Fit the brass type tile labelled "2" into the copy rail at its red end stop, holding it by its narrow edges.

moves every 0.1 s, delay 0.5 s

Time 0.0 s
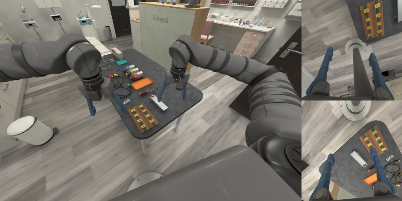C546 R531600347500600500400500492124e611554332 L456592319500600500600500508124e382526280

hold
R499501500500502500500
R496501501500504500493
R492503501501508500500
R488504502501513500491
R483506503502518500500
R479508504502523500489
R474510505502528500500
R470512505503533499489
R466514505503538499500
R463516506503541499488e461507518
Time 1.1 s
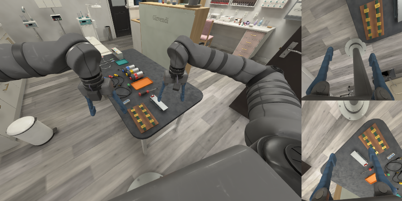C546 R529601348500600501400500499110e609555333 L456592319500600500600500508124e382526280

R462517506503543498500e459502517
R462518507503544498488e459496516
R462519506503544498500e457496514
R463520506503544498489e457498512
R464522506503544497500e457503510
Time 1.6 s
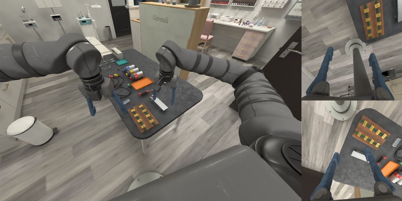C546 R517605350502600504410500543082e595560340 L456592319500600500600500508124e382526280

R465523506502544497493e456505508
R466525505502544497500e457509506
R466526504501544497500e459510504
R468528504501544497500
R469529504500544497500e463516500
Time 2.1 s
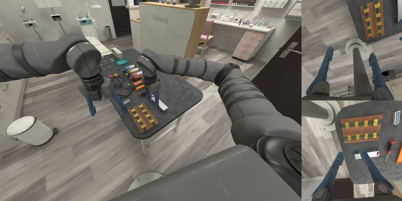C546 R503612352508600504446501584053e581559345 L456592319500600500600500508124e382526280

R473531504500543497500e467518498
R475531503500541497500e472522496
R479531503500539497500e477525494
R483530502499536498500e482522494
R487528501499532498500e488519495
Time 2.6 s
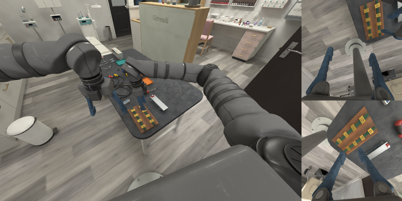C546 R489622354514599499505501600046e563562347 L456592319500600500600500508124e382526280

R489526501499529499500
R492524500499526499500
R494522500499523499500
R497519500499519499500
R498516500500516500500
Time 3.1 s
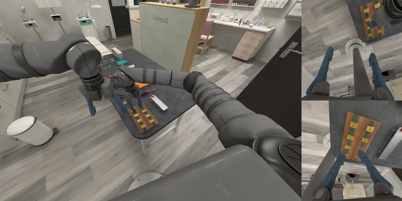C546 R480634355516598489558500581046e551571346 L456592319500600500600500508124e382526280

R499513500500513500500
R499510500500510500500
R500507500500507500500
hold
hold
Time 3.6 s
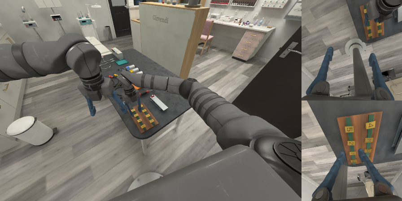C546 R476644355512597482583500555046e548578344 L456592319500600500600500508124e382526280

hold
R500501500
R500505501
R500509501500500500496
R500514502
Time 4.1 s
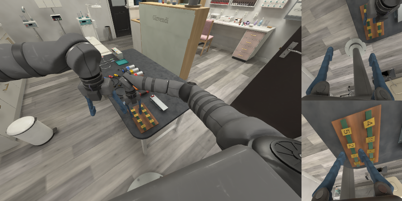C546 R476648355510597480590500543046e549582342 L456592319500600500600500508124e382526280

R500517502500500500492
R500517502
R500515501
R500511500
R500508500
hold
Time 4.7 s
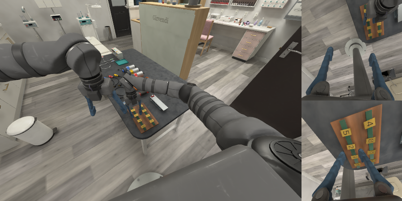C546 R476650356510597480590500543046e549583342 L456592319500600500600500508124e382526280

hold
R500502500500500500490
hold
hold
hold
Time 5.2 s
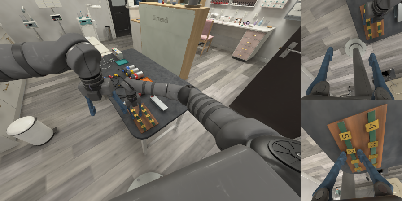C546 R476656356510597480590500543038e548586341 L456592319500600500600500508124e382526280

hold
R500502500500500500494
hold
hold
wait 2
R502497500
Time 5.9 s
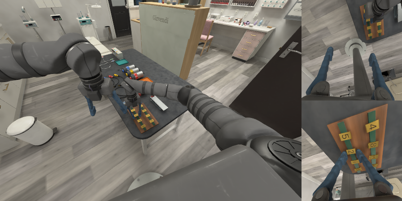C546 R476656356510597480590500543031e548586341 L456592319500600500600500508124e382526280

R505492500
R513486501500499500500
R522482502500498500500
R535483503499496500500
R546485504499496500500
R554488504499495500500
R558491505500495500500
R559495505500495499500
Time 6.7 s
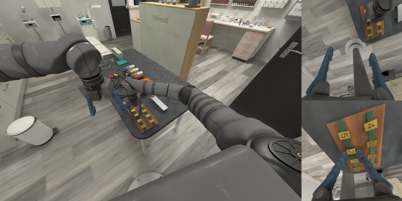C546 R477654356509598480590500543030e550585341 L456592319500600500600500508124e382526280

R560497505500495499500
R560499505500495499500
R560501505500495500500
R557503505500496500500
R555505505499496500500
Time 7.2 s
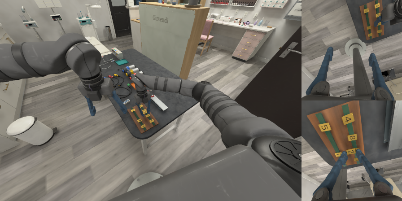C546 R495648358510598481588501548030e567580343 L456592319500600500600500508124e382526280

R549507506500496499500
R543509507500496499500
R532511508
R523512509500498500500
R511510510500498500500
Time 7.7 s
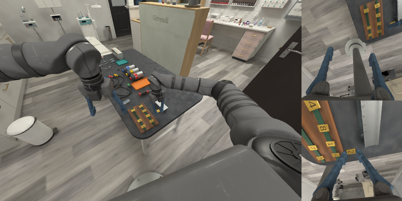C546 R519648360511598482584500554030e588576339 L456592319500600500600500508124e382526280

R503507510
hold
hold
hold
hold
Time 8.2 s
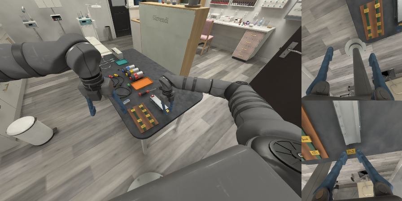C546 R535652363513598482582500558030e599575335 L456592319500600500600500508124e382526280

R499500502
R498500503
R497500504
R497500504
R497500504
R498500504
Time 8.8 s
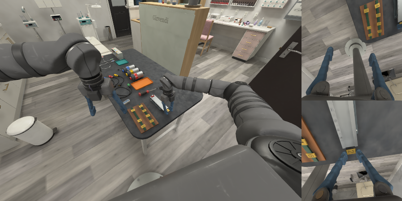C546 R536653365513598483581500559030e599575335 L456592319500600500600500508124e382526280

R498500503
R498500503
R498500503e498504500
R498500503
hold
